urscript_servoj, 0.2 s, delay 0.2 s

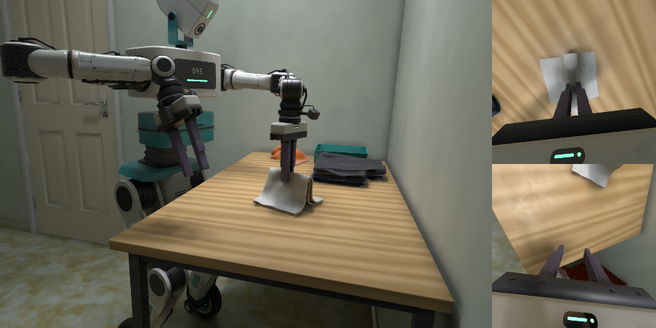R joints 94 76 -95 133 -111 75 -30, 434 -300 931, 42 0 -91, 91 0 42, 51. L joints 86 2 -92 61 88 -86 55, 533 -12 866, 0 0 -100, -7 -100 0, 12. Torso joints 344. Base. Camera 997 -857 1120, -58 79 -22, 80 59 2
servoj([1.6413, 1.3331, -1.6577, 2.3160, -1.9421, 1.3126, -0.5313]) # right
rq_move(153) # right
servoj([1.5043, 0.0407, -1.6113, 1.0628, 1.5335, -1.4990, 0.9549]) # left
rq_move(231) # left
set_torso([0.344])
set_base([0.000, 0.000, 0.0000])

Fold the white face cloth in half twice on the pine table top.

servoj([1.6422, 1.3326, -1.6569, 2.3159, -1.9407, 1.3141, -0.5314]) # right
servoj([1.5797, 0.0608, -1.5937, 1.0874, 1.6050, -1.5335, 0.9563]) # left
rq_move(241) # left
set_base([0.000, 0.000, -0.0001])
